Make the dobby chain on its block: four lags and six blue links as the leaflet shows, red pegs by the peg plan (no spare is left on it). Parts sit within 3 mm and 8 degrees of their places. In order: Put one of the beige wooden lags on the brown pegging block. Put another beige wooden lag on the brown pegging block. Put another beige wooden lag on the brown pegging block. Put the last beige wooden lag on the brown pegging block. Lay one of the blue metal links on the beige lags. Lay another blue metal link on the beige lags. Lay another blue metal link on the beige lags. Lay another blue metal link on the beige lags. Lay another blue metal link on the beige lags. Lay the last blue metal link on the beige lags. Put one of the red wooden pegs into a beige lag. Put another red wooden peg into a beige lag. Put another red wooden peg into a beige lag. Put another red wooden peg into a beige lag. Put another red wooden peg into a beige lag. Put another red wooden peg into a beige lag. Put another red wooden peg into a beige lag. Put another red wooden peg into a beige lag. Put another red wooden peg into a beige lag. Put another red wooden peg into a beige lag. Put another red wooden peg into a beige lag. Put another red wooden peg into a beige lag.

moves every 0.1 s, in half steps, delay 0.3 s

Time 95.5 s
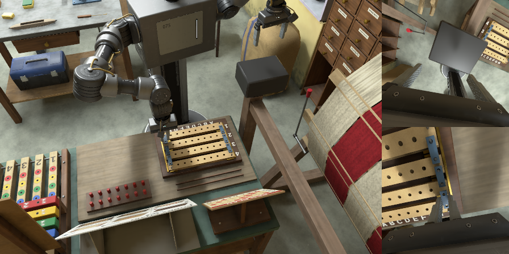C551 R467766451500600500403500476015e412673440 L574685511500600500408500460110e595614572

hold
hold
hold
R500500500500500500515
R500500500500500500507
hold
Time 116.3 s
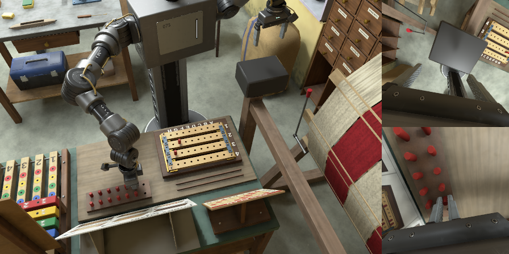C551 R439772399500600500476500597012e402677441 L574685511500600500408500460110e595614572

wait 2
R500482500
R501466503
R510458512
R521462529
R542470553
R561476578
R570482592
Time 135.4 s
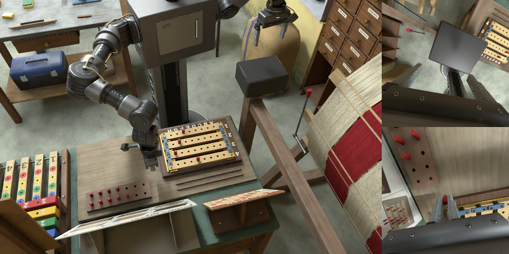C551 R462759415500600500476500597012e413669441 L574685511500600500408500460110e595614572

R572488539
R563492535
R562500536
R568508539
R574514540
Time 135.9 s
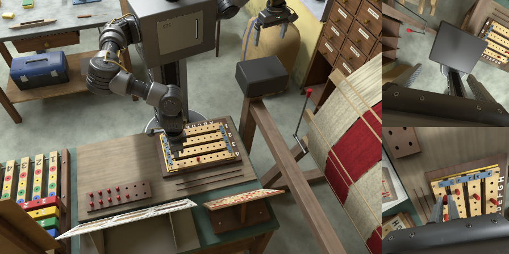C551 R483756427500600500477500597012e429666442 L574685511500600500408500460110e595614572

R572514539
R565514536
R550512530e550506512
R535514520
R520512513
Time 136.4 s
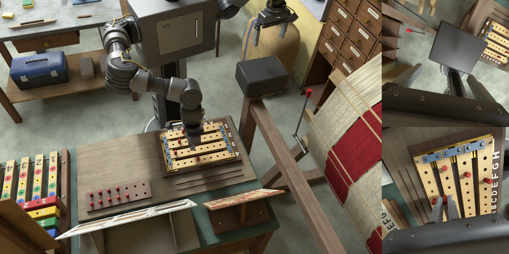C551 R500758436500600500477500597012e444669444 L574685511500600500408500460110e595614572

R511508505
hold
R500500500
hold
hold
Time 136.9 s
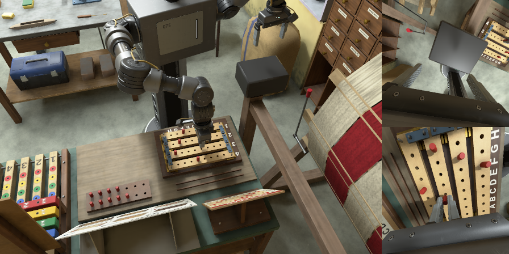C551 R506761440500600500477500597012e449670446 L574685511500600500408500460110e595614572

hold
R499506502
R499514502
R497522501
R498526499
R500524500
R500520500
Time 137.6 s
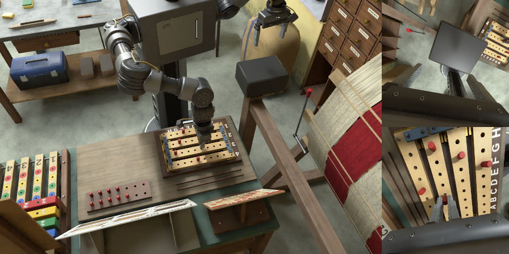C551 R506763440500600500477500597012e449672445 L574685511500600500408500460110e595614572

hold
hold
R500502500500500500514
R500502500502500501513
hold
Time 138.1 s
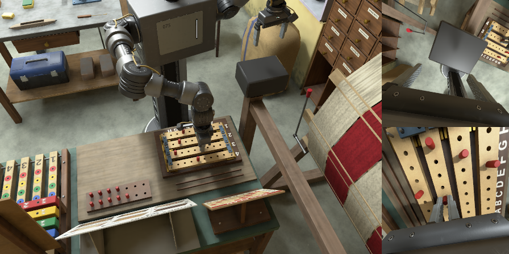C551 R506767440500600500477500597012e450674445 L574685511500600500408500460110e595614572

hold
hold
R499492502
R499484502
R500474500
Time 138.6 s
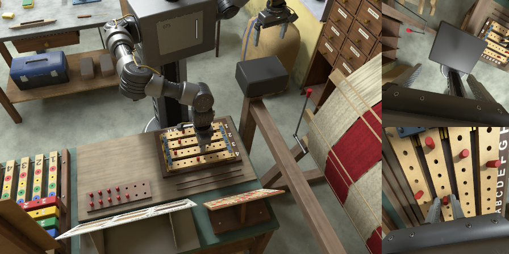C551 R506767440500600500477499597025e450674445 L574685511500600500408500460110e595614572

R498468499
R488468492
R472472481
R445486463
R424498446e431490485
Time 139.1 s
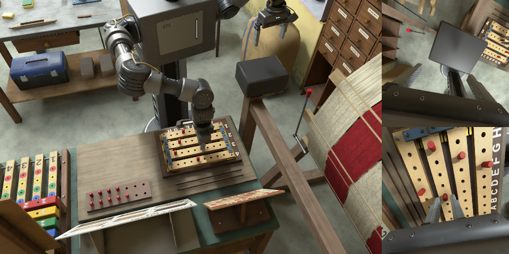C551 R505761440500600500477500597025e448671445 L574685511500600500408500460110e595614572

R406506434e421496484
R401506429e419496488
R399508430e420500490
R401508429
R400508428
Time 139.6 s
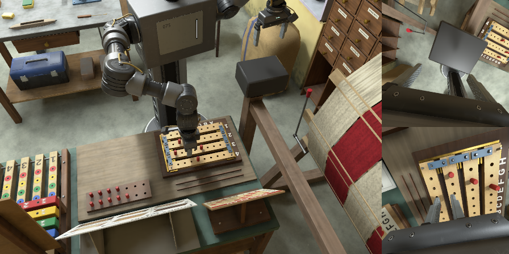C551 R487760427500600501477499597025e433669442 L574685511500600500408500460110e595614572

R400508428
R400508431
R399508430
R399508430e456504502
R404506433498498499500e465504502
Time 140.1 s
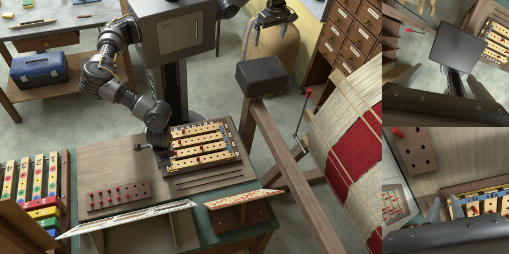C551 R464762409500600501477499597025e416670441 L574685511500600500408500460110e595614572

R413506437e477504502
R423506445e482514500
R436504454e490520497
R448504465e495520497
R464508475e499518497
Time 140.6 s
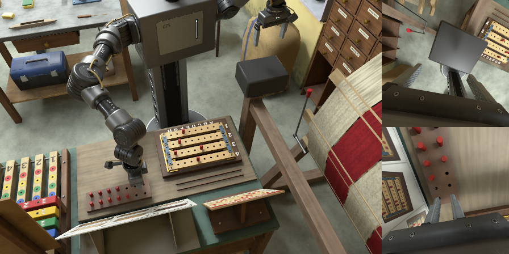C551 R441764393501600500476500597025e408672441 L574685511500600500408500460110e595615572

R477512484
R490510493
hold
hold
hold
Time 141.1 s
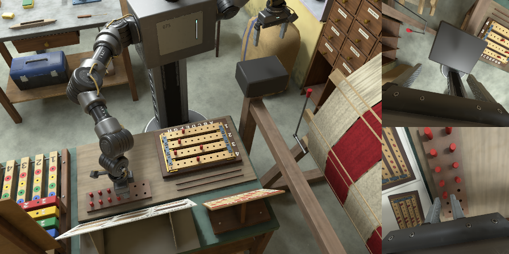C551 R433766387500600500476500597025e407676441 L574685511500600500408500460110e594615572

hold
R500504500
R500512500
R500524500
R500530500
R500526500
R500516500
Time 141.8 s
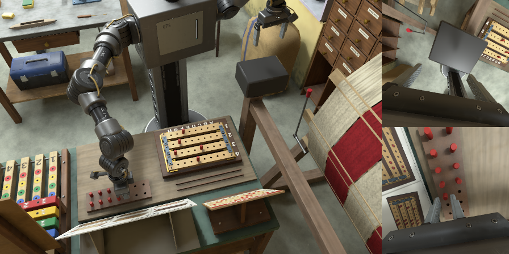C551 R433768387500600500476500597025e408678440 L574685511500600500408500460110e594615572

hold
hold
R499500502500500500482
hold
R500500500
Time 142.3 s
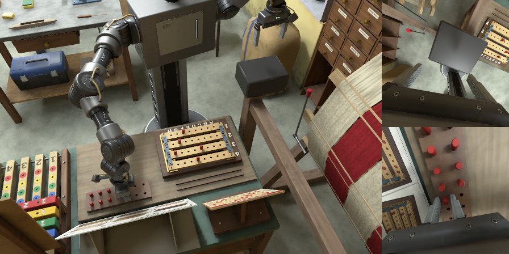C551 R433772387500600500476500597025e408680440 L574685511500600500408500460110e594615572

hold
hold
hold
R500484500
R502468501
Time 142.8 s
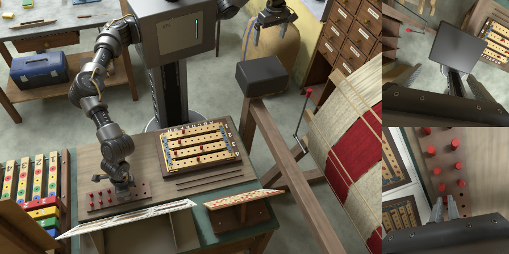C551 R433772387500600500476500597012e408680440 L574685511500600500408500460110e594615572

R512458506
R529462517
R557472529
R584480543
R598484550
R605484554
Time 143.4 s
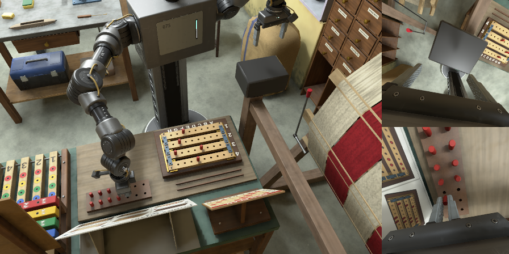C551 R437765389500600500476500597012e408675441 L574685511500600500408500460110e594615572

R609484556
R609484556
R607484555e566482502
R605484554502502501500e575474507
R604484556e576476510
